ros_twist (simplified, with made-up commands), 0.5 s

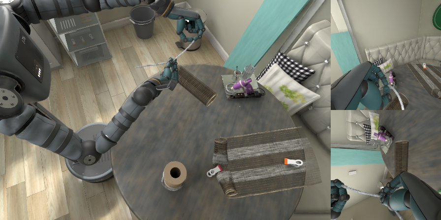R 568 -18 1022, 36 93 10, 60 -15 -79, 0, tips 15 40 125, 26 50 126, 6 50 125, -10 43 56, -22 42 51. L 653 -10 1097, 19 -52 -83, -98 -4 -20, 0, tips 18 -37 107, 20 -52 109, 6 -45 63, -10 -43 56, -22 -42 51. Camera 413 -503 1595, 12 44 -89, 97 -26 0

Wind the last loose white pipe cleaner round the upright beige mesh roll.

right_twist: {linear: {x: 0.025, y: -0.031, z: 0.048}, angular: {x: 0.26, y: -0.45, z: -0.45}}
right_gripper: {position: 0.000}
right_thumb: {thumb_x: 0.000, thumb_y: 0.000, thumb_z: 0.000}
right_index: {index_x: 0.000, index_y: 0.000, index_z: 0.000}
right_middle: {middle_x: 0.000, middle_y: 0.000, middle_z: 0.000}
right_ring: {ring_x: 0.000, ring_y: 0.000, ring_z: 0.000}
right_little: {little_x: 0.000, little_y: 0.000, little_z: 0.000}
left_twist: {linear: {x: -0.018, y: -0.034, z: 0.022}, angular: {x: -0.37, y: 0.74, z: 0.66}}
left_gripper: {position: 0.000}
left_thumb: {thumb_x: 0.000, thumb_y: 0.000, thumb_z: 0.000}
left_index: {index_x: 0.000, index_y: 0.000, index_z: 0.000}
left_middle: {middle_x: 0.000, middle_y: 0.000, middle_z: 0.000}
left_ring: {ring_x: 0.000, ring_y: 0.000, ring_z: 0.000}
left_little: {little_x: 0.000, little_y: 0.000, little_z: 0.000}
